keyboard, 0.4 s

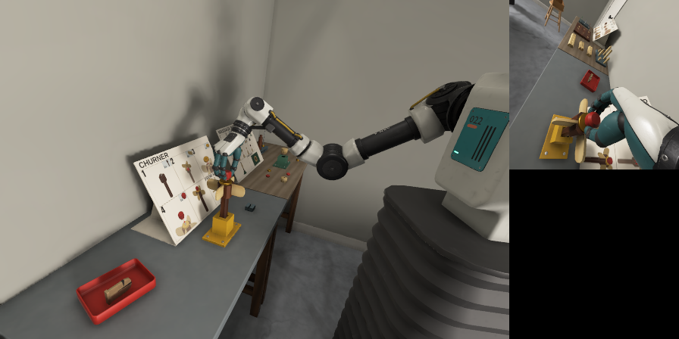R -57 325 717, -2 100 -4, -62 -4 -78, 24, tips 15 27 124, 23 66 125, 6 67 125, -10 43 56, -22 42 50. Base. Camera 563, 4 38 92, 99 -11 0

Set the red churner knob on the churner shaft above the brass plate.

> f3 e31 l1 x15
